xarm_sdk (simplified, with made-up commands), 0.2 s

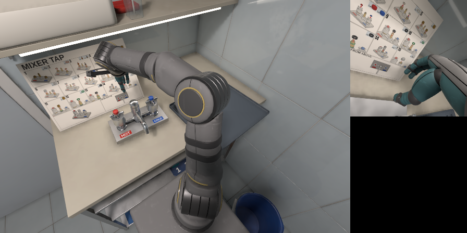R 556 -8 171, -1 1 -100, 86 -51 -1, 45, tips 12 11 105, 20 68 105, 5 68 106. Base. Head -34 50. Camera 4 115 592, 53 -36 -76, -56 -83 0
arm.set_servo_cartesian([556.1, -7.7, 170.6, -179.4, -0.2, 59.0])
arm.set_gripper_position(471)
arm.move_thumb(12.3, 10.7, 104.7)
arm.move_index(20.2, 68.0, 105.4)
arm.move_middle(5.2, 68.0, 105.8)
base.move(0.0, 0.0, 0.0)
head.move(-34.4, 49.9)

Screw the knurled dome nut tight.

arm.set_servo_cartesian([547.3, -6.0, 172.6, -180.0, -0.2, 46.5])
arm.set_gripper_position(474)
arm.move_thumb(12.3, 10.9, 104.7)
base.move(0.1, 0.1, 0.0)
head.move(-34.5, 50.0)
